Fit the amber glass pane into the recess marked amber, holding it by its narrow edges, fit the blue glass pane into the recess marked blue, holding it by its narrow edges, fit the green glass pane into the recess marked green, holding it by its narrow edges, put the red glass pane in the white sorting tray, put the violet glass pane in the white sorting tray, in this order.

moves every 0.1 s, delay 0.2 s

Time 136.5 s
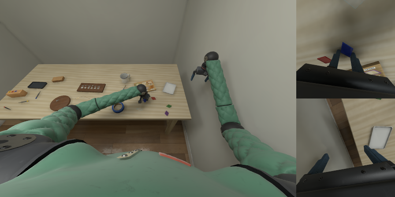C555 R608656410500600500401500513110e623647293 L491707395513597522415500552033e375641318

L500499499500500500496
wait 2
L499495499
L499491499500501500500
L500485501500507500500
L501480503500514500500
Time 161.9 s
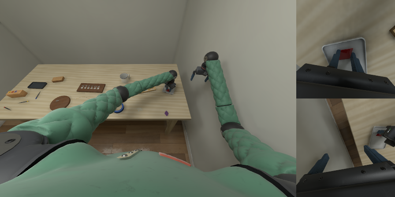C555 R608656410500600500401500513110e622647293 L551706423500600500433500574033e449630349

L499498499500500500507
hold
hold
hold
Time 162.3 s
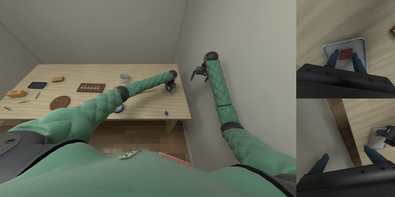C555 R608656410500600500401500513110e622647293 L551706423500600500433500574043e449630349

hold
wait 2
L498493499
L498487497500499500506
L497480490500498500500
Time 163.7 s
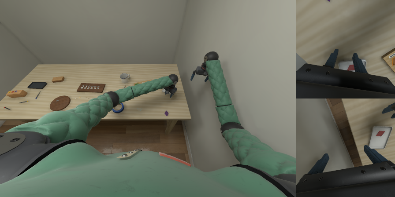C555 R608656410500600500401500513110e622647293 L546696392500600500424500565046e429640342

L490500446500494500500
L489502447499494500500
L490504449499495500500
L491510457499495500500e492513483
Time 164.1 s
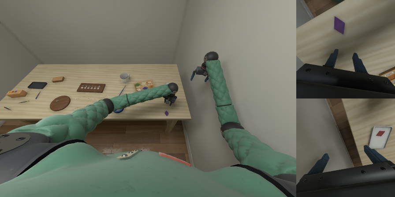C555 R608656410500600500401500513110e622647293 L542697367501600500418500557046e421648333

L494515467500496500500
L496515482
L498512493
hold
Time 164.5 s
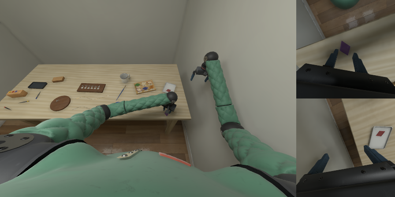C555 R608656410500600500401500513110e622647293 L540702356500600501415500553046e417653326

L499501499
hold
hold
L500502499500499500500
L500505499
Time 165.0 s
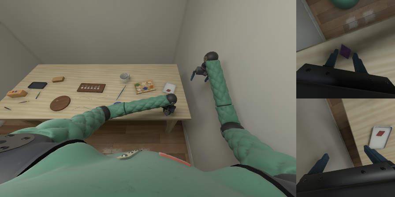C555 R608656410500600500401500513110e622647293 L540704355500600500415500553046e417654325

L500506499
L500505499
L499503499
hold
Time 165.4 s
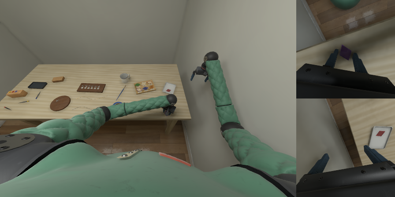C555 R608656410500600500401500513110e622647293 L540707355500600500415500553046e417654324

L499499499
L499499499500500500484
hold
hold
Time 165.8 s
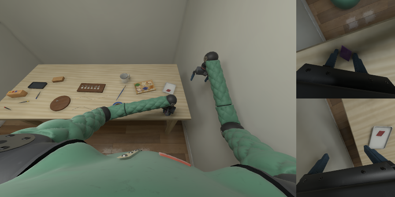C555 R608656410500600500401500513110e622647293 L540707355500600500415500553046e417655324

hold
hold
L499499499500500500496
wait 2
L499493499
L500486501
L502478510
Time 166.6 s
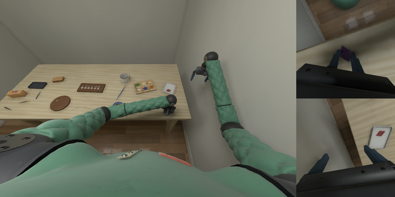C555 R608656410500600500401500513110e622647293 L540707355500600500415500553033e417654324

L504473521
L507477537
L510487548e521483524
L511493554e525481525
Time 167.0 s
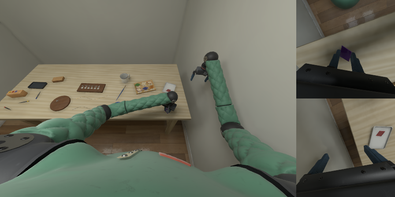C555 R608656410500600500401500513110e622647293 L542698364500600500415500553033e421651330

L511497554e526482522
L511498553
L511498554
L511497553
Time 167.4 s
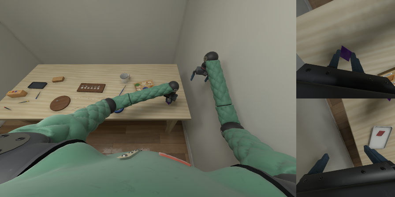C555 R608656410500600500401500513110e622647293 L546696385500600499415500552033e430643339

L511497554
L511498554
L511499554e542474518
L511500555e547470518
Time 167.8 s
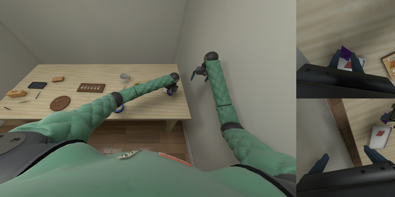C555 R608656410500600500401500513110e622647293 L552696408500600499415500553033e443635346

L510503552
L508511542
L506517532501501500500
L502517516
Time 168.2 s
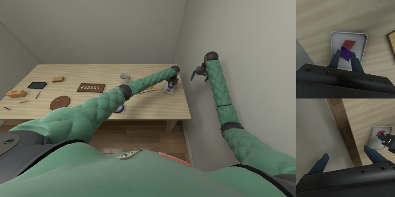C555 R608656410500600500401500513110e622647292 L556698432500600499415501552033e461624352

L500513505
L497508499
L499503498
L499501499
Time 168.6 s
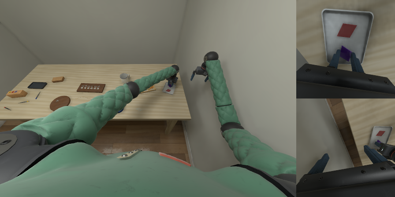C555 R607656410500600500401500513110e622647292 L557705438500600500415500553033e468622351

hold
hold
hold
L498498498500500500510
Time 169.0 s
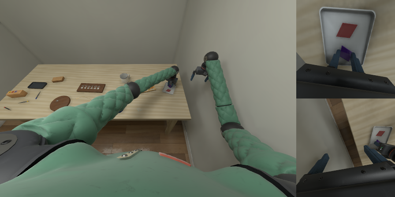C555 R608656410500600500401500513110e622647292 L558706439500600500415500553033e469622351

L498498498500500500507
hold
hold
hold
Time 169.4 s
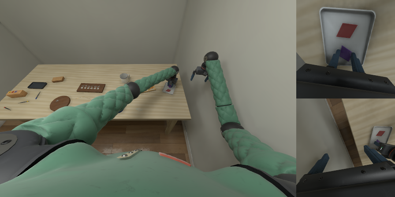C555 R607656410500600500401500513110e622647292 L557706438500600500415500553042e468622351

hold
hold
hold
L499497498
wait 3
L499492498
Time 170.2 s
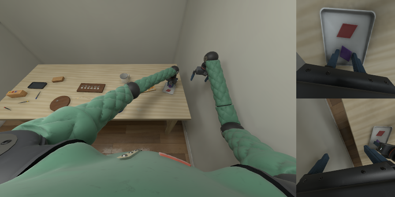C555 R607656410500600500401500513110e622647292 L558706438500600500415500553040e468622351

L498485498
L497474497
L495464494500500499520
L490456486e479496508
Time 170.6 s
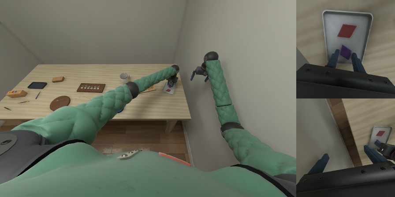C555 R607656410500600500401500513110e622647292 L557701438499600500415500553040e465622352

L485456477e471499506
L483463473e472503503
L483473473
L487482478
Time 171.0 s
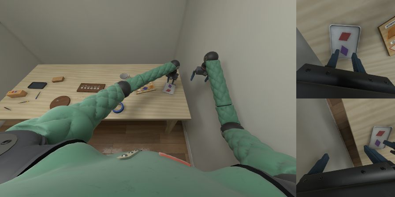C555 R608656410500600500401500513110e622647292 L552683430500600501415500553040e449623354

L492490486
L496495492
hold
R499498499
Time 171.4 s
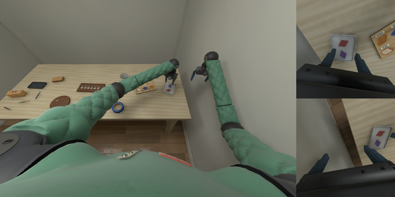C555 R608656410500600500401500513110e622647293 L549678423500600500415500553060e442625353

hold
hold
L498498499
hold
hold
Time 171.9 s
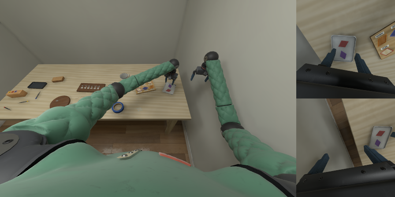C555 R608656410500600500401500513110e622647293 L549678423500600500415500553060e442625353

hold
hold
hold
hold
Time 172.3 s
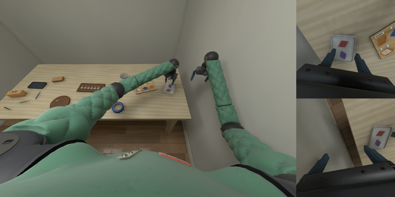C555 R608656410500600500401500513110e622647292 L549678423500600500415500553060e442625353

hold
hold
hold
hold
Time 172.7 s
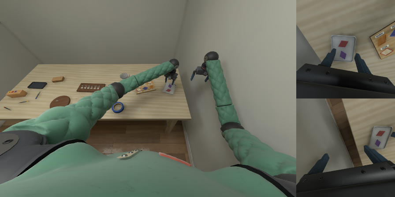C555 R608656410500600500401500513110e622647293 L549678423500600500415500553060e442625353

done
